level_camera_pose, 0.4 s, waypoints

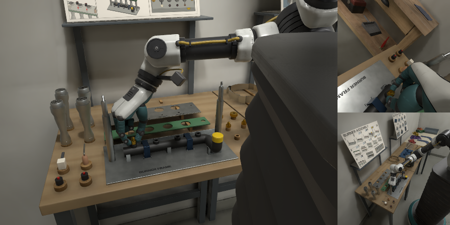R -99 337 535, 1 100 0, -83 1 -56, 2, tips 15 34 124, 16 59 124, 6 44 68, -10 41 61, -21 40 55. Base. Camera 393, -1 44 90, 100 2 0
R475584384501600500417501444002t500500500i500500500m500500500r500500500l500500500 B500500500

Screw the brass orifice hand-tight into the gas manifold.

R475584384501600500401500514000t501509497i501493498m500500496r500501496l500500497
